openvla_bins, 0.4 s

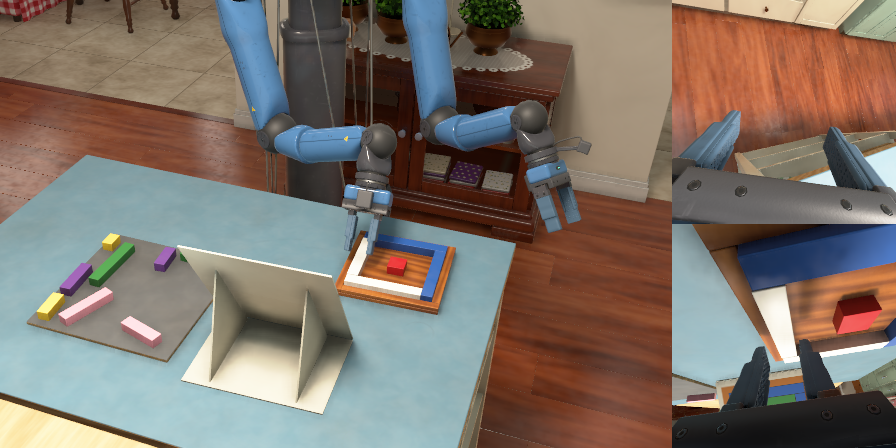R 48 48 1665, -18 98 -4, 96 17 -22, 35. L 470 -6 1664, 31 95 -2, -60 19 -78, 94. Base. Camera 1031, 2 -83 -56

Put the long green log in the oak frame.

77 107 110 128 129 129 96 128 128 128 128 128 128 255 128 128 128
